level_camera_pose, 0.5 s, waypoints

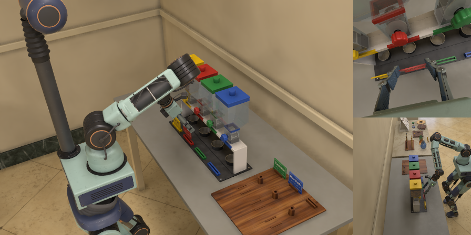R -35 1084 1516, 43 87 25, 43 5 -90, 79. Base. Camera 1945, -4 57 82, 100 8 0
R491771629543587525543505410079 B500500500

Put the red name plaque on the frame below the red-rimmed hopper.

R492775630543587525543505410073
